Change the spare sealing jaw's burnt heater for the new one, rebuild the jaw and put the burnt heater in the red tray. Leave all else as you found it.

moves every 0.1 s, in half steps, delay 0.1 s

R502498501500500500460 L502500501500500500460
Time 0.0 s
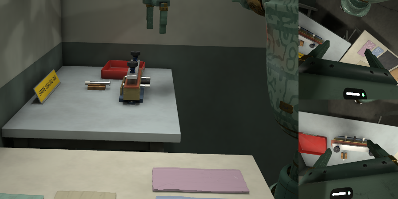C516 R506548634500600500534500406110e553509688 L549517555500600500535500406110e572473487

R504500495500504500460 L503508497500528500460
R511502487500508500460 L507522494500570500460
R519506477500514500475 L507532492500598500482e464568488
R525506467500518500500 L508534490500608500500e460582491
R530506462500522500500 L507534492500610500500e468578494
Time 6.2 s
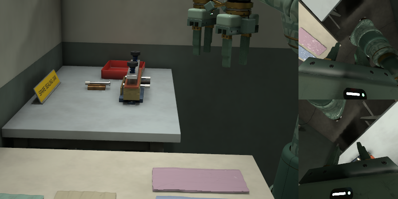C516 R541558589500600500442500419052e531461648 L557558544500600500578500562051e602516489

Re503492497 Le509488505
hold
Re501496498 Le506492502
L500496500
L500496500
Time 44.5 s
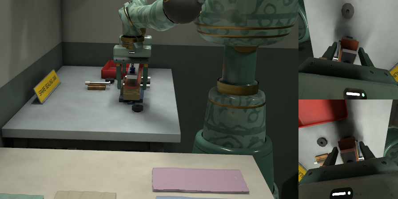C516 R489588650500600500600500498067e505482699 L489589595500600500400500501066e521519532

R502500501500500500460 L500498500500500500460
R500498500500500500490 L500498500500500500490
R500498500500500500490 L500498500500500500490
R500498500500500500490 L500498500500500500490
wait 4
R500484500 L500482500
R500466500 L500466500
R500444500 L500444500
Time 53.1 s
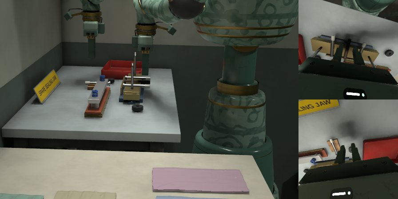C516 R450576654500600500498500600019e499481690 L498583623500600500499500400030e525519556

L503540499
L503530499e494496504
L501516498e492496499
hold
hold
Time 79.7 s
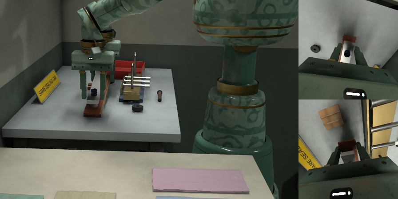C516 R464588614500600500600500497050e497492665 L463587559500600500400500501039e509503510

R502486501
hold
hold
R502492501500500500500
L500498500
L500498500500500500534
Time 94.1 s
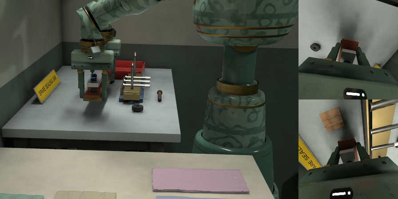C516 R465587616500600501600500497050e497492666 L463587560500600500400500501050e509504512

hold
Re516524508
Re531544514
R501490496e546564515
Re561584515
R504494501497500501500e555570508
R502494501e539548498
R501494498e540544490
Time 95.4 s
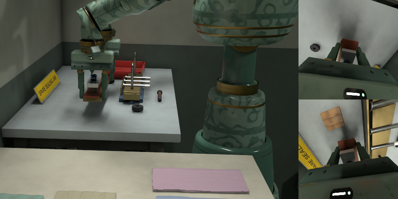C516 R464587616501600501600499497050e517514662 L463587560500600499400500501050e508504512

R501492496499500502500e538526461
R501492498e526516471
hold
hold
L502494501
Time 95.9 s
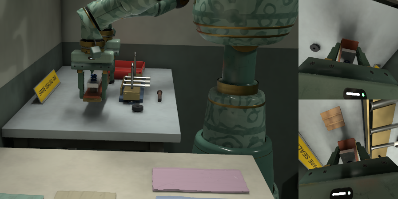C516 R465587616501600501600499497050e524519655 L463587560500600499400500501050e508504512

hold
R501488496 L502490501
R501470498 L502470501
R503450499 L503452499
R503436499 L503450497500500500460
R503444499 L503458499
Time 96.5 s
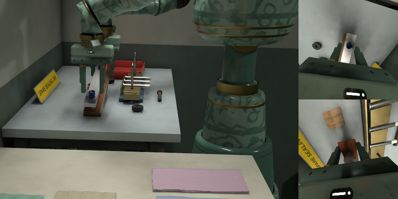C516 R465582616500600501600500497050e525520655 L463582560500600499400500501039e508502510

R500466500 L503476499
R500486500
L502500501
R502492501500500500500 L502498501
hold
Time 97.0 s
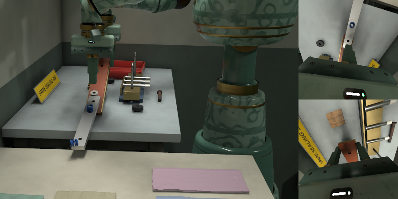C516 R465576615501600501600499497050e525520655 L463576560500600499400500501000e507500507

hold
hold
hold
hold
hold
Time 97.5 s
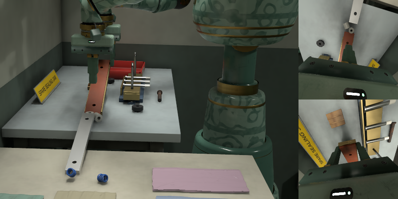C516 R465575615501600501600499497050e525520655 L463576560500600499400500501000e507500507

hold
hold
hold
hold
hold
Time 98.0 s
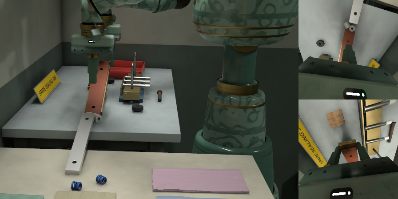C516 R465575615501600501600499497050e525520655 L463576560500600499400500501000e507500507

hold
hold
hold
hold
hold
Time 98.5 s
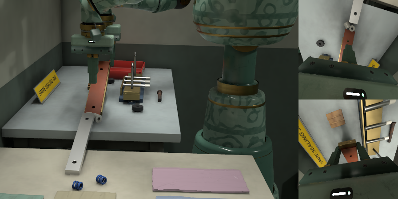C516 R465575615501600501600499497050e525520655 L463576560500600499400500501000e507500507

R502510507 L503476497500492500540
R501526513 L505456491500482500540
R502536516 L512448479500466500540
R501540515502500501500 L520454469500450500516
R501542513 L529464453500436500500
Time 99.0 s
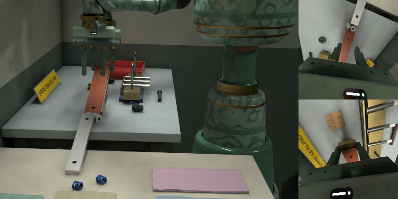C516 R465581618501600499600499497050e525520657 L464569558500600499401500488040e507497503

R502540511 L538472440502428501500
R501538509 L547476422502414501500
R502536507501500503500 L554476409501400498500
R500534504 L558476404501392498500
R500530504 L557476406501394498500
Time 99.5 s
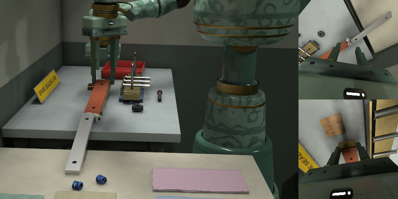C516 R465593620501600498600499497050e525520657 L474561540499600499434499425046e518490484

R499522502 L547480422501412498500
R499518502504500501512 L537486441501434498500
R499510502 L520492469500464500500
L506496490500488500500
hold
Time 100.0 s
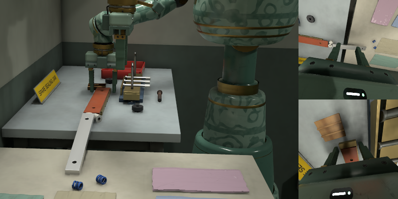C516 R465599621500600499600500497062e523519656 L485556522499600500498500400046e531481470

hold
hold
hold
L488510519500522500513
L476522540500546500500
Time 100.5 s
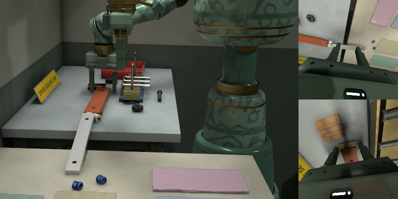C516 R465599621500600500600500497062e523519656 L485556522500600500497500400046e531481470

L465534557500566500500
L456540569500580500500
L454542575500588500500
L454542575499588502500
L454542575501588503500
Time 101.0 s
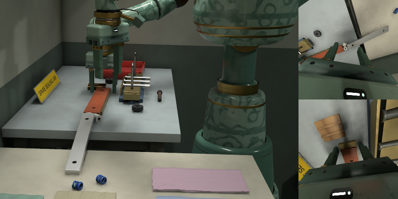C516 R465599621500600500600500497062e523519656 L474567539501600500435500424059e520492483

L455542573501586503500
L460540564499578502500
L469538552499566502500
L478540536502556501500
L484544524502548501500
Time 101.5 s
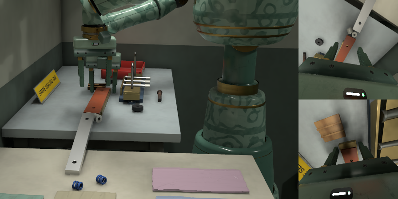C516 R465599621500600500600500497062e523519656 L464578556501600500401501485059e509499503

L493542512499530502500
L498536506499512502500
L500522500
hold
hold
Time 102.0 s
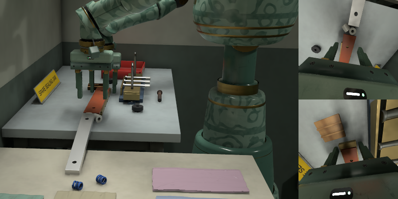C516 R465599621500600500600500497062e523519656 L463587559501600500400501504059e509503511

hold
hold
R502488490500500500497 L502522501500498500500
R502480477500500500497 L502544501502496501500
R501484470 L501546503
R499492470 L502534501
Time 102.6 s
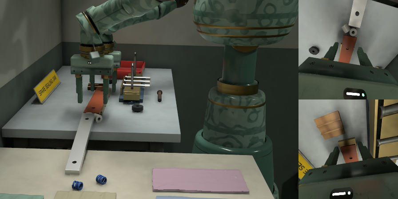C516 R465597619500600500600500497059e524519655 L463591559500600500400500502059e509505513

R499496480 L500516500499500502500
R501498492
hold
R501500503500500500460 L500500500500500500460
R499500502500500500460 L500500500500500500460
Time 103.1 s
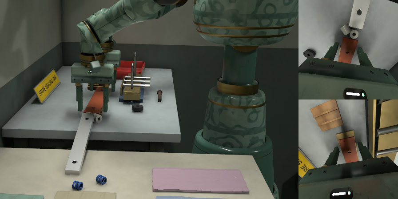C516 R465596614500600500600500497059e523518652 L463596559500600500400500502059e510507515

R500500500500500500460 L500500500500500500460
R500498500500500500490 L503498499500500500490
R502498501500500500490 L502498501500500500490
R501500509500500500490 L501500509500500500490
R501500520 L500500517
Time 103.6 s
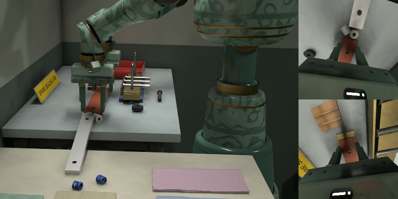C516 R465596615500600500600500497043e523518652 L463596559500600500400500501043e510507515

R501498524 L500498523
R500498522 L500498522
R502500518 L502498518
R501500513 L501500513
R501498509 L501498509
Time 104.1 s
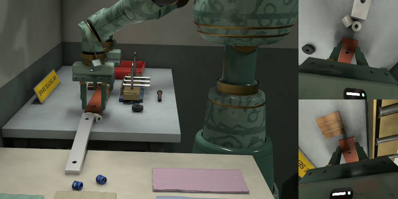C516 R465596620500600499600500497043e524519656 L463596564500600500400500501043e509507519

hold
hold
L500500500
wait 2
R500500500500500500519 L500498500500500500519
hold
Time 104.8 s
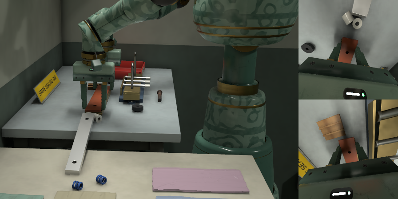C516 R465596621500600500600500497043e524520657 L463596565500600500400500502043e509508520

hold
hold
L502502501
R502508501 L502510501
R502518501 L502518501
R500514500
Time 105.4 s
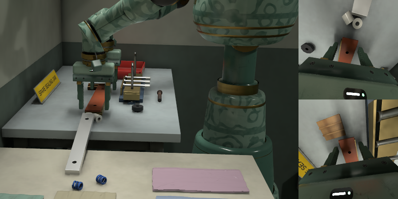C516 R465597621500600500600500497062e524519656 L463597565500600500400500502062e509508521

L501504498
hold
R503498499499500502460 L502500501500500500460
R502500501499500502460 L502500501500500500460
R502500501500500500460 L502498501500500500460
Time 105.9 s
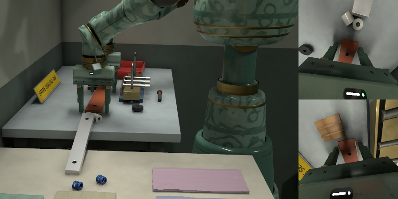C516 R465599621500600500600500497049e524519656 L463599565500600500400500502060e509508522

R500500500500500500490 L500498500500500500490
R500500500500500500490 L500498500500500500490
R500500500500500500490 L500498500500500500490
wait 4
R500490500 L500488500
R500478500 L500476500
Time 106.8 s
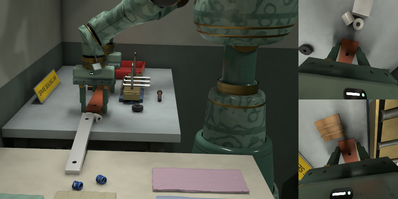C516 R465599621500600500600500497050e524519656 L463599565500600500400500501050e509508522

R500460500 L500460500
R502452501 L502452501
R503454499 L502448501
R501458498 L500456500
R500474500 L500474500
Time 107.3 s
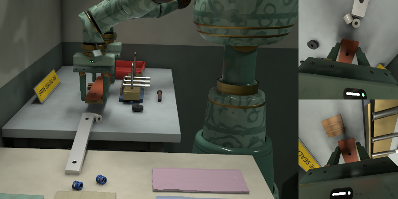C516 R465589621500600499600500497050e526520658 L463589565500600499400500501050e508506517

hold
hold
hold
R502472501 L502472501
R502450501 L502448501
R502436501 L500434500e487472473
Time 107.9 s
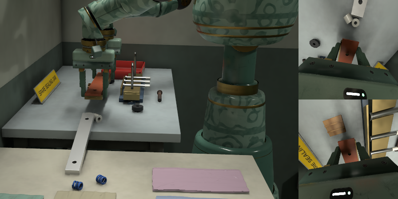C516 R465586621500600500600500497050e526521659 L463586565500600500400500501050e508505514

R503432499 L502430501e487470473
R501430498 L501430498e488472474
R502434501 L502432501e489474479
R508446507 L508444507e490480486
R516462519 L519460518500498500500e491486495
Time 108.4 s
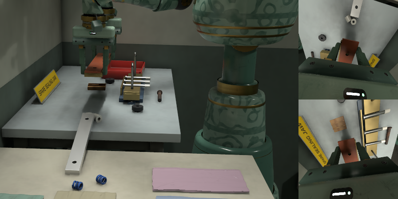C516 R465569621500600500600500497050e527521658 L463569565500600500400500501050e505498508

R528478532500498500500 L530476533e494496504
R535490543 L537488544e497504514
R541496550 L543494551e497510520
R543496551 L545494551503498499500e498510523
R545498551502498501500 L546494552e499510525
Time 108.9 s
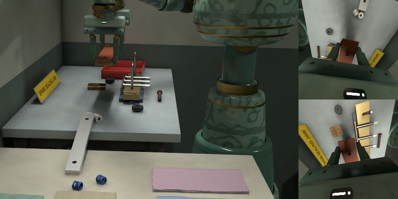C516 R472564630500600499600500498050e535524664 L471564574500600499400500500050e503497511

R545498551 L546494552e498510527
R545498551 L546494552e497510529
R542498552502498501500 L546494552503498499500e497510531
R541498550 L543494551e499510532
R537498544 L539496545e500510528
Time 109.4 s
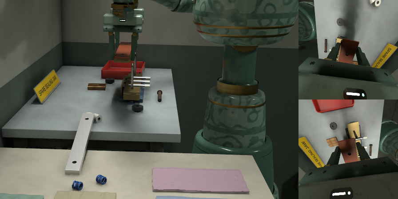C516 R483564643500600499600500499050e547526675 L483564587499600499400499499050e503500519

R525504529 L527500530e504508519
R513510516 L515506516e505508510
R506508507 L506504507e504506501
L504498501e501502496
Le500498496
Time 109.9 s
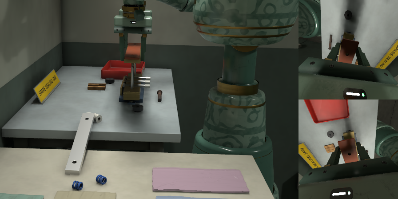C516 R489566650500600499600500499050e553526681 L488566594500600499400500499050e504503525

hold
R500498500502500501500
R500498500
hold
R506496502502502501500 L501492503503504499500
R509496504502504501500 L499494504
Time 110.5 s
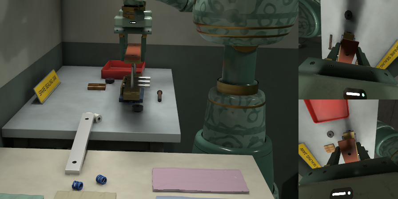C516 R489567650500600499600500500050e553526681 L488567594500600499400500498050e504503525

L499494504502504501500
hold
R503498499
R503498499
L502494501
hold
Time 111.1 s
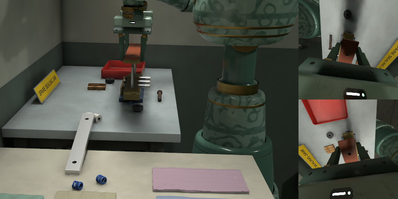C516 R490567651500600499600500497050e554526681 L488567595500600499400500501050e503503525

hold
L502494501
R502500501 L504496501
R502504501 L504500501
R502506501 L502504501
R503508499 L502506501
R503510499 L502506501
